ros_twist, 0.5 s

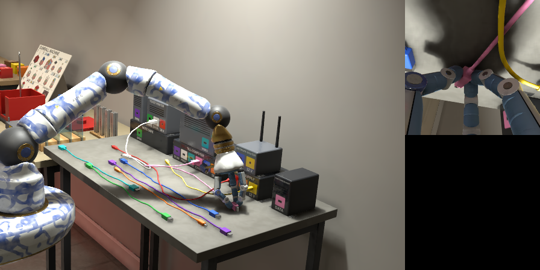R 582 -320 23, 4 -40 -92, 97 -20 13, 5, tips 0 -21 145, 5 1 146, -5 1 146. Base. Camera -425 -1419 653, 59 75 -28, 80 -60 6

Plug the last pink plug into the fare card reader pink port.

twist: {linear: {x: -0.008, y: -0.016, z: 0.002}, angular: {x: 0.07, y: 0.33, z: 0.56}}
gripper: {position: 0.018}
thumb: {thumb_x: 0.000, thumb_y: -0.003, thumb_z: 0.002}
index: {index_x: 0.004, index_y: 0.002, index_z: 0.004}
middle: {middle_x: -0.003, middle_y: 0.002, middle_z: 0.004}
cmd_vel: {linear: {x: 0.000, y: 0.000}, angular: {z: 0.000}}
